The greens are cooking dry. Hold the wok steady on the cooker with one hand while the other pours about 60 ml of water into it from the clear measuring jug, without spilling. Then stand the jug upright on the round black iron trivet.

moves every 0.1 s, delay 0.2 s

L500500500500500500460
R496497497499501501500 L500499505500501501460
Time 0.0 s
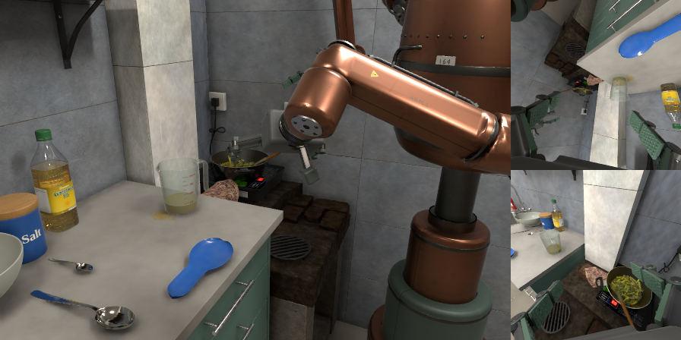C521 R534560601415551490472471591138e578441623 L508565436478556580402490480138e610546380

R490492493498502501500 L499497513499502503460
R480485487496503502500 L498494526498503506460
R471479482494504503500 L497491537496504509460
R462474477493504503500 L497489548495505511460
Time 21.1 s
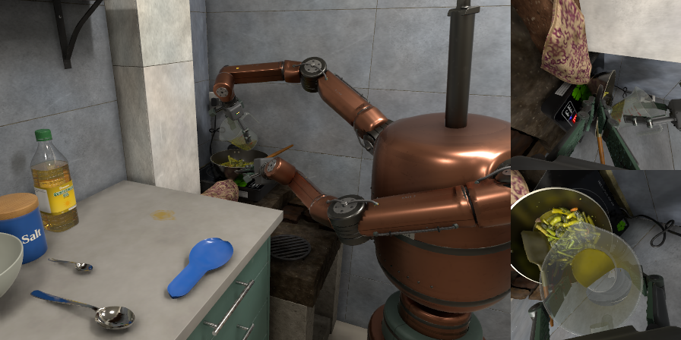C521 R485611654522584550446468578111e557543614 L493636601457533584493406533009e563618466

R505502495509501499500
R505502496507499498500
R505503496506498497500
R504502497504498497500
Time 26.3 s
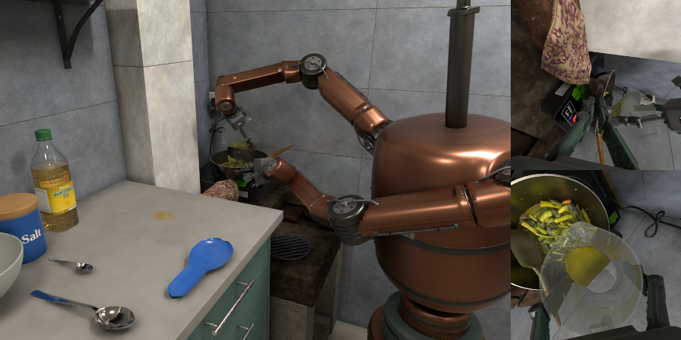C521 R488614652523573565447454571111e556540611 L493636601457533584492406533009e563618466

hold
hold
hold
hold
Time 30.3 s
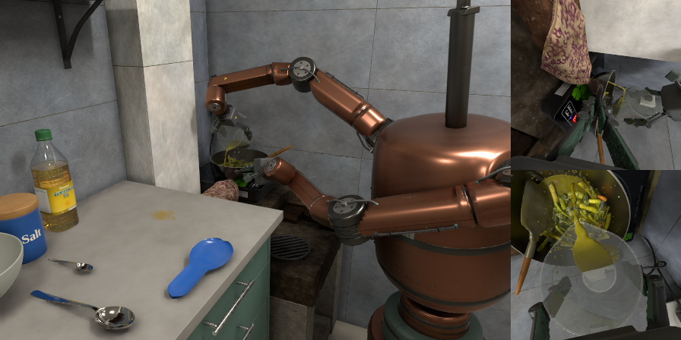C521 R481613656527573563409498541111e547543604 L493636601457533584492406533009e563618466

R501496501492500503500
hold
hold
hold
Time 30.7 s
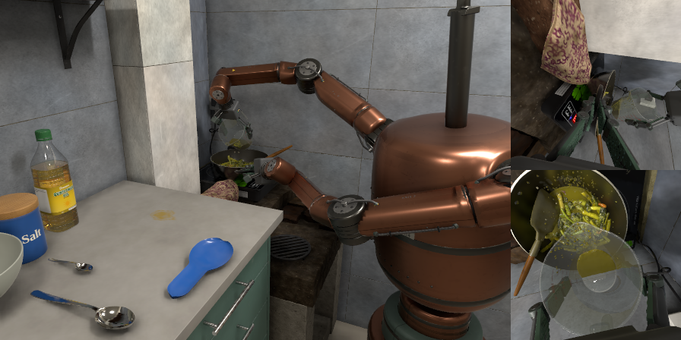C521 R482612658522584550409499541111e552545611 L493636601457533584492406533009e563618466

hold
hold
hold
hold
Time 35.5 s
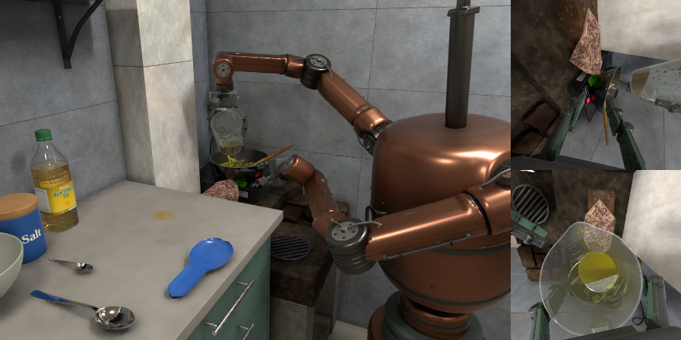C521 R476598606503598521400501509111e558541613 L511631579464541584485409538049e556622439

R520515450482484498500 L546496453492509485500
R522518452482484497500 L545497454492509485500
R524521454483484497500 L546496454492509484500
R526524455483484496500 L546496455492509483500
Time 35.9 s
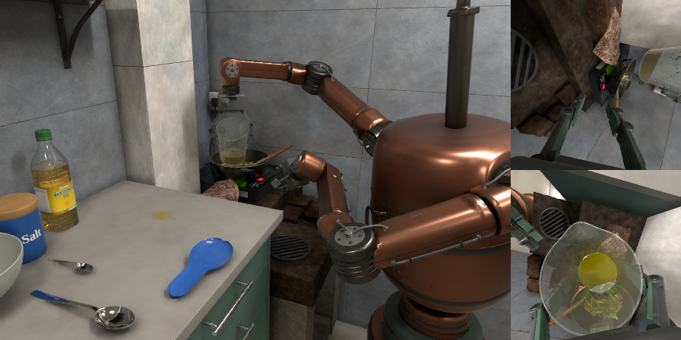C521 R481602588501600501401502490111e560548619 L526630563478552583474415546049e553614421

R528526456484483495500 L545495455492510483500e501470462
R530529457485483494500 L544495455492510483500e503471465
R532532459486483494500 L543494455492510483500
R534536461487483494500 L543494455492510483500
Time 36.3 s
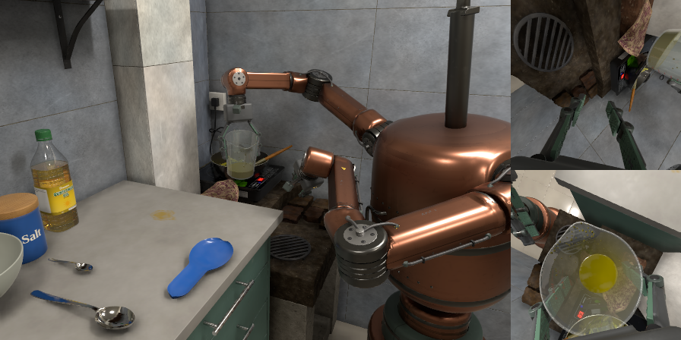C521 R489610573507598483404502471111e562555624 L541629548497561579465425556050e553605407

R536538463488483494500 L541493456492510483500
R537542466492482495500 L537491459492509484500
R538544468495482497500 L531489464493508485500
R539548471498482498500 L523488471494507487500
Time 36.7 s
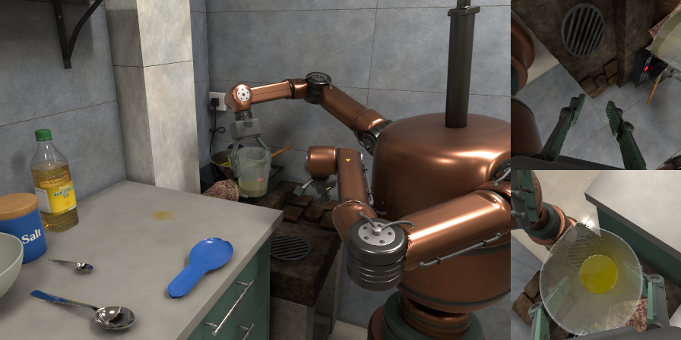C521 R500622559519594471413503451111e562557625 L555627532517566573458438566049e556599396

R540550474499483499500e489484485 L516489477496506490500
R539553479499483499500 L509492486497504494500
R538555485499484499500
R533554492499486499500
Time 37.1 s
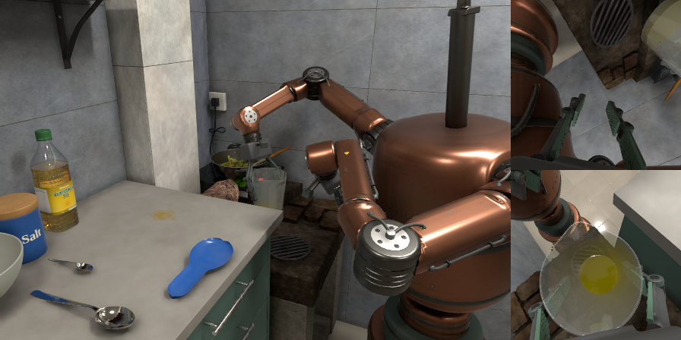C521 R513638549528592473425503433111e559551620 L564624522533567566455449573050e558596391

R528550498499489499500
R520543503
R514535507
R508525509
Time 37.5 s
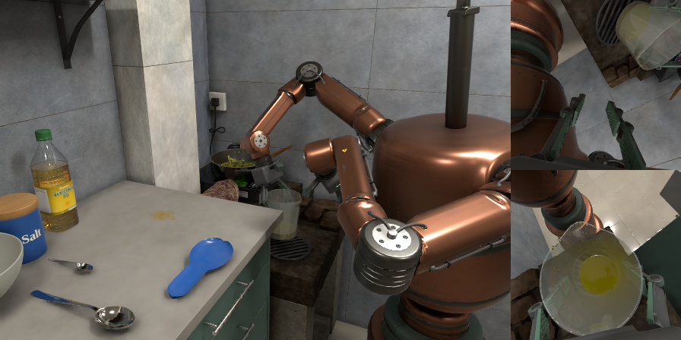C521 R525656545533591477438503421111e553547613 L565623520536567565455451575049e557596390

R505517509500501500500
R502512506
R501509503
R500506501
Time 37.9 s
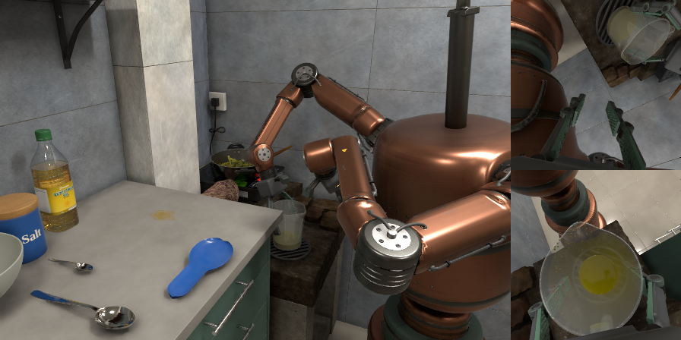C521 R529667547534591477440503420111e550549611 L565623520536567565455452575050e557596390

R500504500
R500503500
hold
hold
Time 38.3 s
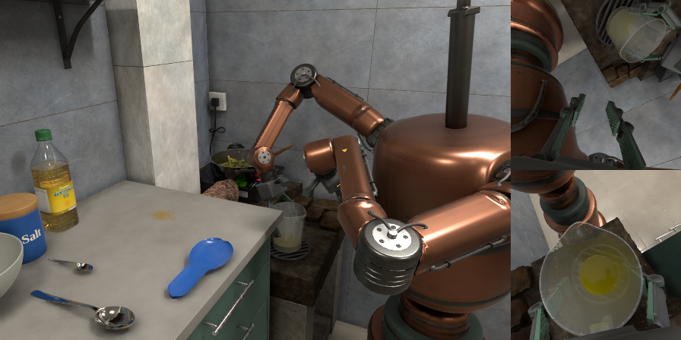C521 R529669548534591477439503420111e549549611 L565623520536567565455451575050e557596390

hold
hold
hold
L499500500
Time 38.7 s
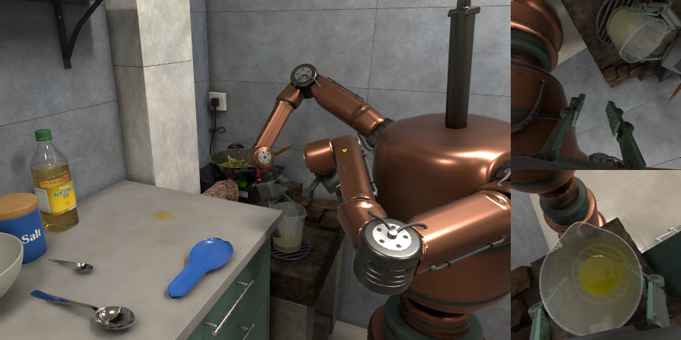C521 R529669548534591477439502420111e549549611 L565623520536567565455451575050e557596390

hold
hold
hold
R500499500500500500500
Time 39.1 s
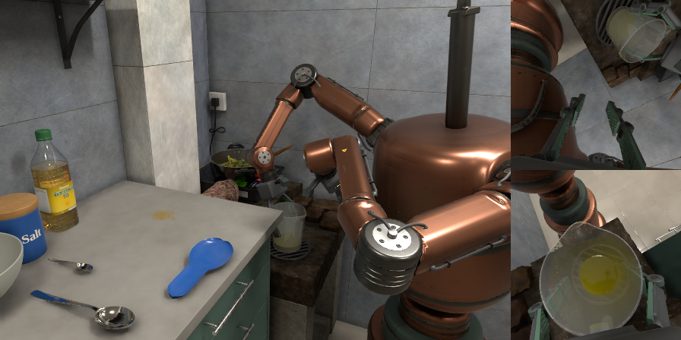C521 R529669548534591477440502420111e549549611 L565623520536567565455451575049e557596391

hold
hold
hold
R501500500500500500527
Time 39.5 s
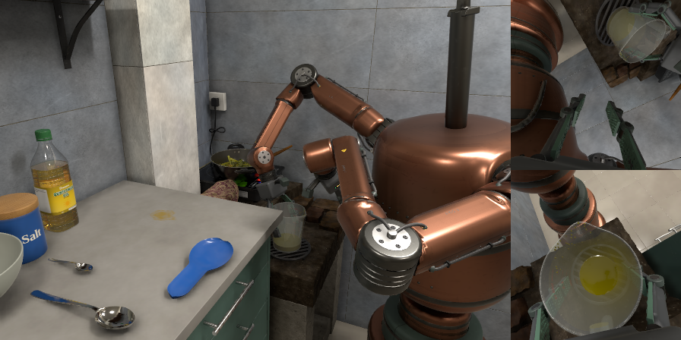C521 R529669548534591477440502420111e549549611 L565623520536567565455451575049e557596391

hold
hold
hold
hold
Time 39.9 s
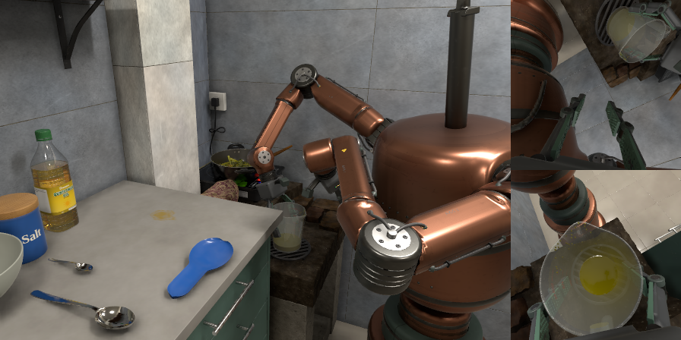C521 R529669548534591477440502420115e549549611 L565623520536567565455451575049e557596391

hold
R500499500
R497493502501500500500
R493485504
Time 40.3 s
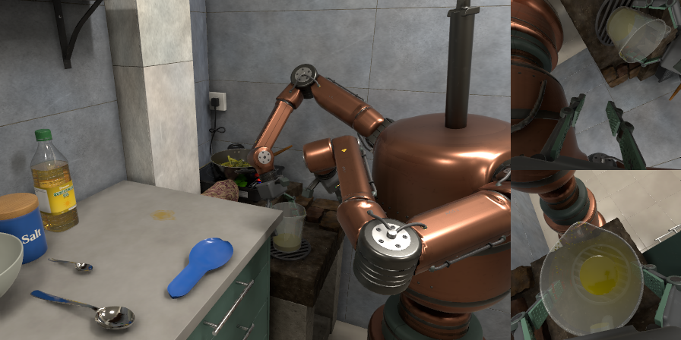C521 R529669548534591477440502420138e549549611 L565623520536567565455451575049e557596391

R488471507
R484458511
R481448513
R481444513
